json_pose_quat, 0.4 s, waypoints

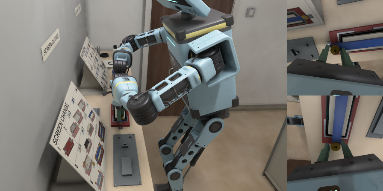R 380 -130 827, 1 0 -100, 95 32 1, 37. L 384 64 830, 0 1 -100, -38 -93 -1, 37. Base. Camera 437 1093 1518, -14 -87 -48, -99 13 6
{"right": {"position": [0.380, -0.130, 0.827], "rotation": [0.004, 0.584, 0.812, 0.003], "gripper": 0.037}, "left": {"position": [0.384, 0.064, 0.830], "rotation": [0.005, -0.981, 0.192, 0.001], "gripper": 0.037}, "base": [0.000, 0.000, 0.000]}

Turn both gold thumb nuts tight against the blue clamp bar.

{"right": {"rotation": [0.001, 0.175, 0.985, 0.001]}, "left": {"rotation": [0.004, -0.967, -0.255, 0.001]}}
